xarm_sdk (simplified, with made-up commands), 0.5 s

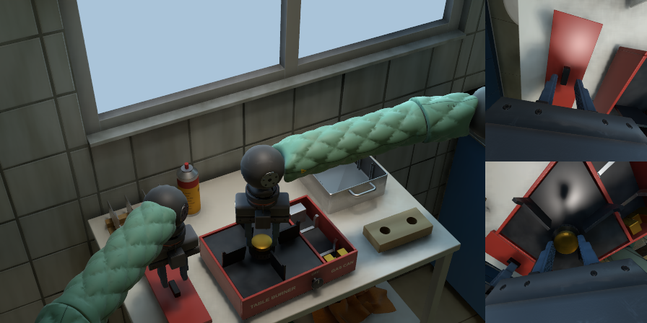R 672 254 923, 0 0 -100, -34 -94 0, 44. L 672 456 882, 0 0 -100, 10 -99 0, 34. Camera -254 630 1985, 72 -26 -64, -35 -94 -1
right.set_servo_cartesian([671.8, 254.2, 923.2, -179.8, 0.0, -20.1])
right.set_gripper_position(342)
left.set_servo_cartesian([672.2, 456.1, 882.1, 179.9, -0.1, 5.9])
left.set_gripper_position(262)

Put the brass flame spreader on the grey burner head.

right.set_servo_cartesian([671.6, 253.8, 916.1, -179.9, 0.1, -20.1])
right.set_gripper_position(458)
left.set_servo_cartesian([672.0, 456.2, 882.2, 179.9, -0.1, 5.9])
